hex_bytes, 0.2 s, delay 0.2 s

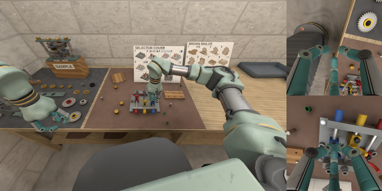R 65 478 422, 0 100 0, -94 0 35, 0, tips 0 -8 147, 6 4 148, -6 3 147. L -368 385 202, 0 100 0, -67 0 74, 23, tips 0 20 147, 17 -10 146, -17 -10 146. Base. Head -12 46. Camera 1376, 0 72 69, 100 0 0

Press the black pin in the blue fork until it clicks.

7FC7FE82D800800800FFF8008147FD7EC7F77F48107F47FB800800800800800800D5A800800800800800800800800800800800800800800
